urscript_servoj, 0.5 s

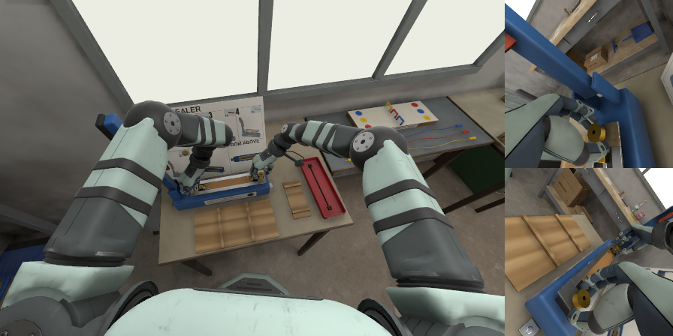R joints 93 2 33 56 -3 -51 -107, 523 -3 105, -1 0 -100, -39 92 1, 29, tips 13 18 105, 20 60 105, 5 59 106, -8 34 56. L joints 100 -1 22 69 66 -48 107, 455 242 107, 0 1 -100, 78 -63 0, 28, tips 13 -19 104, 20 -59 105, 5 -59 105, -8 -34 55. Torso joints 839. Base. Head 4 57. Camera 127 5 759, 54 4 -84, 7 -100 0
servoj([1.6193, 0.0365, 0.5773, 0.9749, -0.0488, -0.8971, -1.8731]) # right
rq_move(162) # right
set_thumb([0.013, 0.018, 0.105]) # right
set_index([0.020, 0.060, 0.105]) # right
set_middle([0.005, 0.059, 0.106]) # right
set_ring([-0.008, 0.034, 0.056]) # right
servoj([1.7412, -0.0189, 0.3912, 1.2118, 1.1581, -0.8334, 1.8706]) # left
rq_move(167) # left
set_thumb([0.013, -0.019, 0.104]) # left
set_index([0.020, -0.059, 0.105]) # left
set_middle([0.005, -0.059, 0.105]) # left
set_ring([-0.008, -0.034, 0.055]) # left
set_torso([0.839])
set_base([0.000, 0.000, 0.0000])
set_head([0.0694, 0.9939])

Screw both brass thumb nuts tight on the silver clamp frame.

servoj([1.5537, -0.0571, 0.5085, 0.7638, -0.1106, -1.1358, -1.9889]) # right
rq_move(238) # right
set_thumb([0.013, 0.027, 0.103]) # right
set_index([0.019, 0.051, 0.105]) # right
set_middle([0.005, 0.052, 0.104]) # right
set_ring([-0.008, 0.034, 0.055]) # right
servoj([1.6883, 0.0055, 0.3987, 1.0788, 1.2048, -0.9687, 1.9520]) # left
rq_move(240) # left
set_thumb([0.013, -0.027, 0.104]) # left
set_index([0.020, -0.052, 0.105]) # left
set_middle([0.005, -0.055, 0.105]) # left
set_ring([-0.008, -0.034, 0.056]) # left
set_base([0.000, 0.000, 0.0004])
